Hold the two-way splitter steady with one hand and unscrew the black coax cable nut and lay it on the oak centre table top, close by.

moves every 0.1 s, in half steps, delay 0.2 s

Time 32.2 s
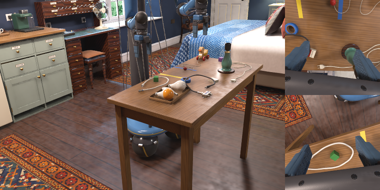C523 R500610670500600500573500569094e481567746 L591585679500600500573500569094e574550754

hold
B500499500
B500496500
B500492500
B501488500
B501484500
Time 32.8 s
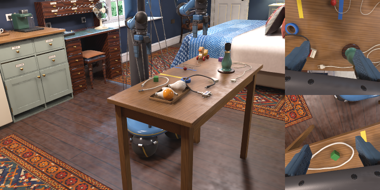C523 R499610669500600500572500569094e481567745 L591585679500600500573500569094e574550754

L497500497 B501480500
B501476500
B501472500
B501469501
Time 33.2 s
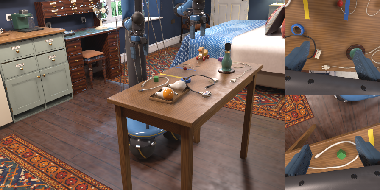C523 R494610663500600500572500569094e476567740 L585585673500600500573500569094e569550749

B502466501
B502463500
B502460500
B502457500
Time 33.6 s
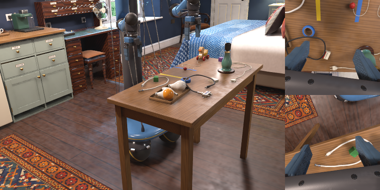C523 R484610653500600500572500569094e466567730 L575585663500600500572500569094e560550739

B502454500
B502451501
B502449501
B502448500
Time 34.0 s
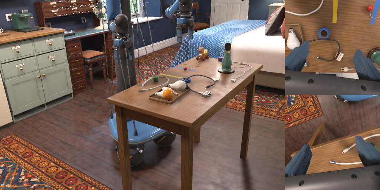C523 R470610639500600500572500569094e453567717 L562585648500600500572500569094e546550725

B502446500
B503444501
B503442501
B503442500
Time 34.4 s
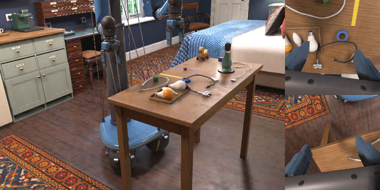C523 R453610621500600500572500569094e437567700 L545585631500600500572500569094e530550708

B502441500
B502441501
B503440501
B503440500
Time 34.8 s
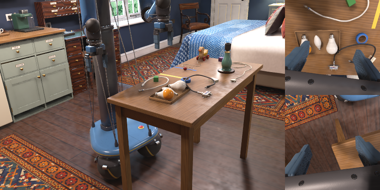C523 R435610602500600500572500569094e419567681 L527585612500600500572500569094e512550689

B503441500
B502442501
B502440500
B503442500
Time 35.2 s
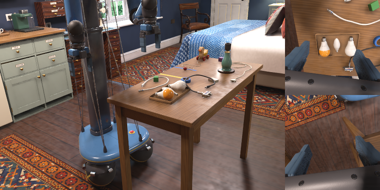C523 R418609584500600500572500569094e401567661 L509584595500600499572501569094e494550670

B503444500
B503446501
B503448501
B502451501
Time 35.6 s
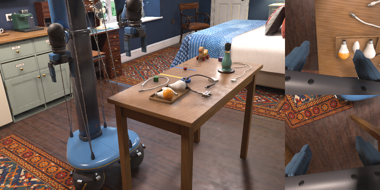C523 R399610564500600500572500569094e383567640 L490585574500600500572500569094e476548649

B501454501
B502456500
B502458500
B502460500
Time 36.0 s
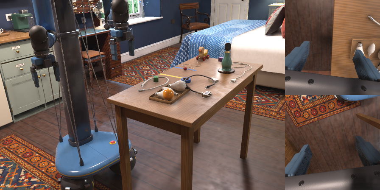C523 R387609551500600500572500570094e368567624 L478584562500600500572500570094e460548633

B503461503
B502466501
B501471500
B500475499
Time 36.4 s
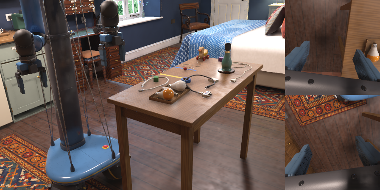C523 R375610533499600501572500570094e356567612 L466586544499600501572500570094e447549621

B499479499
B500482500
B502486500
B502490500
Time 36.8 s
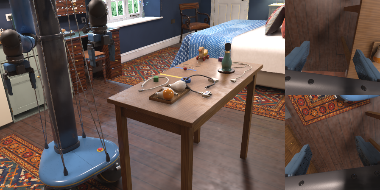C523 R365609528500600500572500570094e347567605 L456584539500600499572500570094e438550613

B501494500
B500497500
B500497503
B503492510
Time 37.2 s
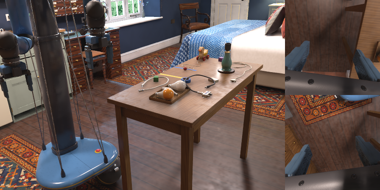C523 R363610524500600500572500570094e344567601 L455585535500600500572500570094e435550609

B507485518
B510479526
B512473533
B515468540
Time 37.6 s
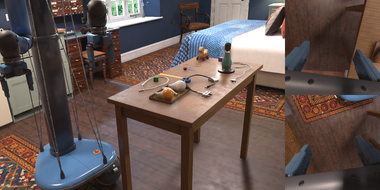C523 R366609520500600499569501573094e344567596 L457584535500600499569501573094e435550608

B518461546
B520454551
B523452558
B526451565
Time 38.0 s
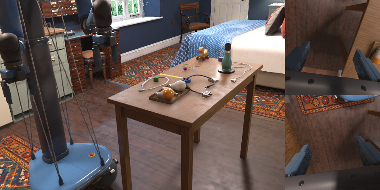C523 R375609504500600500559500581094e344567579 L463584531500600500559500581094e434550602

B528449570
B530446573
B531443576
B531441579
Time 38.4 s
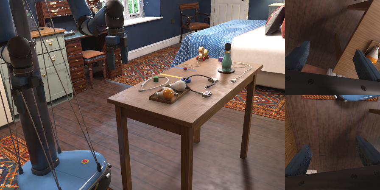C523 R397610483500600500541500591094e348567550 L478585527500600500541500591094e433550591

B531439580
B532438580
B533437580
B533438580
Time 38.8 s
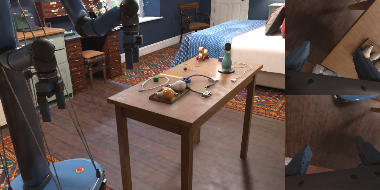C523 R425610464500600500517500599094e363567519 L493585526500600500517500599094e435550579

B532440579
B530443577
B529445573
B527446570
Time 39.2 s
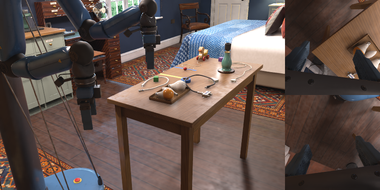C523 R460610452500600500492500600094e383566490 L510585529500600500492500600094e438551567

B525449565
B523452560
B522456554
B519462549
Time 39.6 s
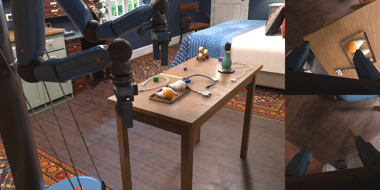C523 R489610450500600500471500596094e407566471 L522585536500600500471500596094e444551558

B516468543
B512473535
B509478527
B506486520
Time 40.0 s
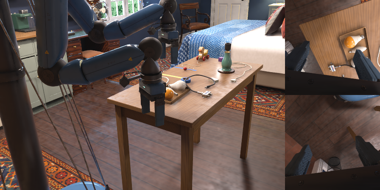C523 R510610452500600500458500591094e427566460 L530585542500600500458500591094e451551552

B504492514
hold
hold
hold
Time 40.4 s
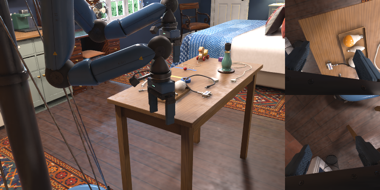C523 R516610453500600500453500588094e438567456 L531584543500600500453500588094e455550549

hold
hold
hold
hold
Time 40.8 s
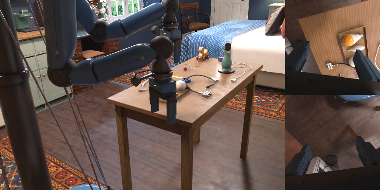C523 R516610453500600500453500588094e438567456 L531585544500600500453500588094e456550548

hold
hold
hold
hold
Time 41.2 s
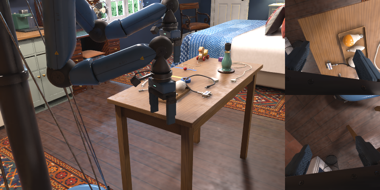C523 R517610454500600500453500588094e438567456 L532585544500600500453500588094e455550549

B503498501
B508494503
B515489505
B521485506
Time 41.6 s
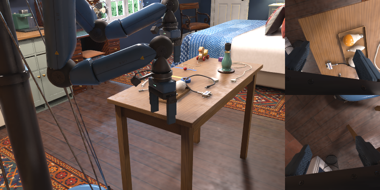C523 R517609453501600500453500588094e439567456 L532584544501600500453500588094e456550549

B526480505
B530476507
B533474508
B535473509
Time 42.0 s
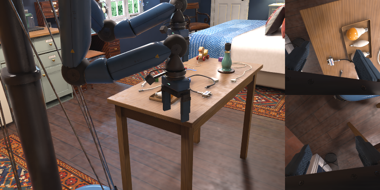C523 R530610456500600500451500587094e450567456 L543585547500600500451501587094e465550548

B535473510
B535474511
B534476510
B532478509
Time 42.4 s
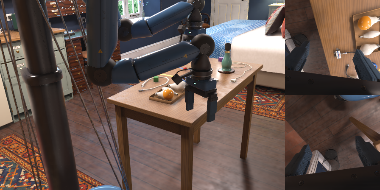C523 R551610455500600500448500586094e470567454 L561585547500600500448500586094e482550547

B528479508
B524482507
B519486506
B513491504
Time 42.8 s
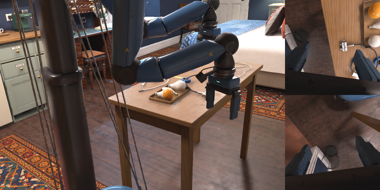C523 R569610458500600500446500584094e488567454 L576585549500600500446500584094e498550547

B507495502
hold
hold
hold
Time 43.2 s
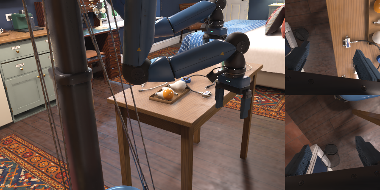C523 R576610458500600500445500583094e497567454 L582585550500600500445500584094e505550547

hold
hold
hold
hold
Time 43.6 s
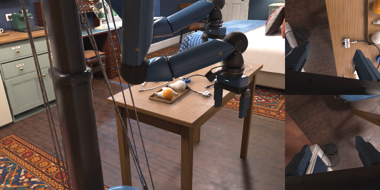C523 R575610458500600500445500583094e497567454 L581585550500600500445500584094e505550547

hold
hold
R506500517500506500478 L497500506501506499462
R516502541501514501500 L497500511503514497500
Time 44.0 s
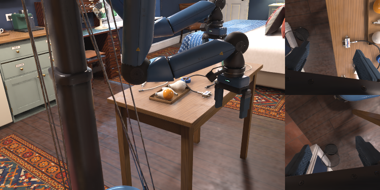C523 R575610458500600500445500583094e497567454 L581585550500600500445500584094e505550547

R527504565501524504500 L496502518504520496500
R531504583503530506500 L495504526506526494500
R531502594506532508500 L493504530507530493500
R529498597507534510500 L493504530507530493500
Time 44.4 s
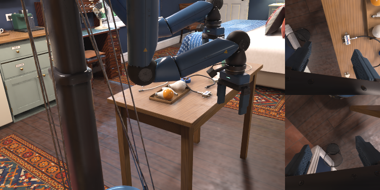C523 R579611469498600500457499590089e502567453 L581585553503600502456499590079e503551547

R527494599507534510500 L492504528507530493500
R524492599506532511500 L492504528506532494500
R522490599506532514500 L493504527506532494500
R520486600507532515500 L493504527507530493500
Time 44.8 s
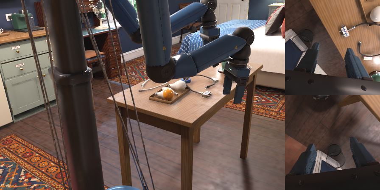C523 R586610491492599506482493598072e516568457 L579586560510599506478497598056e499554549

R519482601509532517500 L492506528507530493500
R513480602507532518500 L493506527506530491500
R510478602506530520500 L493506527507530493500
R509476600506530520500 L493504527507530493500
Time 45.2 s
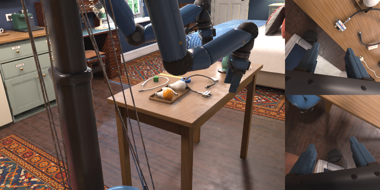C523 R590607513482597513508488599072e531565466 L578588566517598507502492600056e494557551

R506472600505528521500 L492506528507530493500
R502468599506528523500 L493506527507532493500
R499464599505528524500 L493508524506532494500
R499464599506526525500 L493508524506530494500
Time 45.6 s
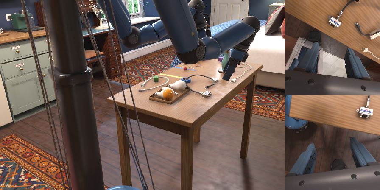C523 R592602536470593521531488594072e543559477 L576589572524597507525486596056e489559552

R495460598506524525500 L493506524506528491500
R492460595505522527500 L493506521506528491500
R492462584505518524500 L493506521506524494500
R493466568503516520500 L495506517504520496500
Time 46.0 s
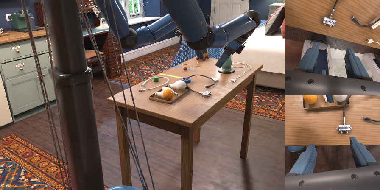C523 R591594558458585531551494586072e552550488 L575591578531595505546481587056e485561554

R495472551503510514500 L496504513503516497500
R495480537504506510500 L499502507503512497500
R498490520503504506500 L499500504
hold
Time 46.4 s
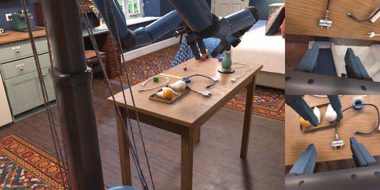C523 R589587572449578537559500581072e558541497 L574592582534594503557477578056e482562555

hold
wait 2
L500500500
R500506500e500508500 L500506500e500506500
R499516499e500518500 L500516500e500518500
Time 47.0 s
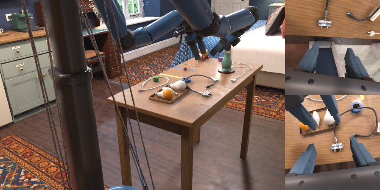C523 R589586574449577538560500580072e559540498 L574592582535594503558476578056e482562555

R499528499e500530500 L500530500e500530500
R500540500e500536500 L500540500e500538500
R500550500e501540501 L500548500e499542499
R501546501e500540500 L500548500e499542499
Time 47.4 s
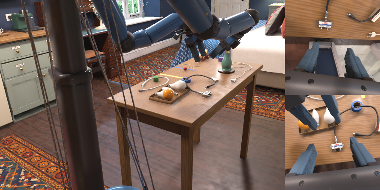C523 R589590574449577538560500580072e559544498 L574596582535594503558476578056e482565555

R500542500e500540500 L499544499e499542499
R500540500e500540500 L499540499e500540500
R499540499e500540500 L500540500e500540500
R500536500e500540500 L500536500e500538500
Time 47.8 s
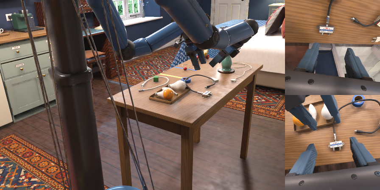C523 R589601574449577538560500580072e559553498 L574607582535594503558476578056e481575555

R500536500e500540500 L500536500e500540500
R500538500e500540500 L500538500e500540500
R500538500e500540500 L500538500e500540500
R500540500e500540500 L500540500e500540500
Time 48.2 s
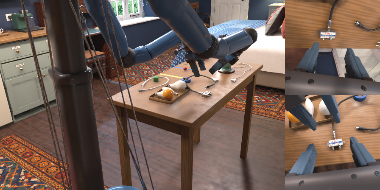C523 R589610574449577538560500580072e559562498 L574615582535594503558476578056e481584555

R500538500e500540500 L499538499e500540500
R500538500e500540500 L499538499e500540500
R500540500e500540500 L500540500e500540500
R499536499e500540500 L500536500e501540501
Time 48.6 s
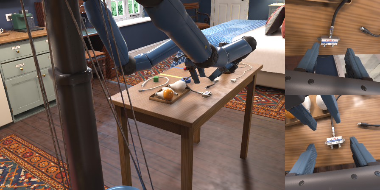C523 R589619574449577538560500580072e559571498 L574624582535594503558476578056e481593555

R499524499e499540499 L500524500e504538501
R500512500e500524500 L500512500e504522501
hold
hold
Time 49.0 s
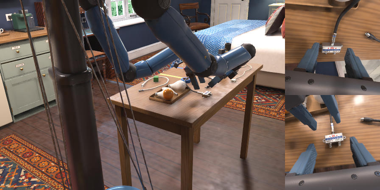C523 R589626574449577538560500580072e559580498 L574632582535594503558476578056e482602555

R499500499
hold
L500500500500500500468
R496510501 L499502501503500500500
